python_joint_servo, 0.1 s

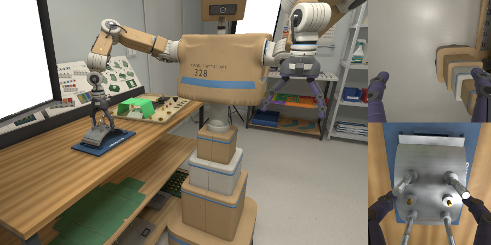R joints -50 129 17 101 -45 15 41, 365 -469 82, 3 0 -100, -1 100 0, 100, tips 0 -59 147, 0 58 147. L joints 144 35 -134 100 -75 39 -126, 389 331 285, 0 0 -100, 0 -100 0, 126, tips 0 75 146, 0 -74 147. Torso joints 498. Base. Camera 1032 315 485, -82 -42 -38, -45 89 -2
right.servo_j([-0.865, 2.249, 0.305, 1.765, -0.790, 0.259, 0.713])
right.gripper.move(0.100)
right.move_thumb(0.000, -0.059, 0.147)
right.move_index(0.000, 0.058, 0.147)
left.servo_j([2.514, 0.608, -2.332, 1.747, -1.307, 0.679, -2.198])
left.gripper.move(0.126)
left.move_thumb(0.000, 0.075, 0.146)
left.move_index(0.000, -0.074, 0.147)
torso.move(0.498)
base.move(0.000, 0.000, 0.000)

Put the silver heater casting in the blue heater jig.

right.servo_j([-0.841, 2.213, 0.293, 1.803, -0.780, 0.214, 0.709])
right.gripper.move(0.085)
right.move_thumb(0.000, -0.017, 0.142)
right.move_index(0.000, -0.003, 0.133)
